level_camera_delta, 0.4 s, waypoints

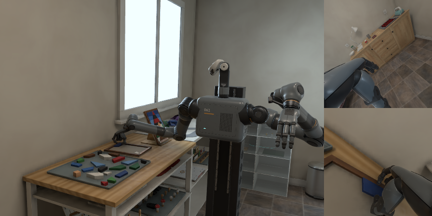R -299 585 1980, 0 100 0, -86 0 50, 17, tips 18 23 107, 26 70 109, 6 44 71, -13 40 63. L 496 287 1077, 0 100 0, 47 0 88, 96, tips 17 13 122, 29 -106 123, 6 -107 125, -18 -107 121. Base. Camera 603, 0 15 99, 100 -3 0

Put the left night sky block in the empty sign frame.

R500497500500500500502t499498500i500502499m500500503r500500503 L500500500 B500500500
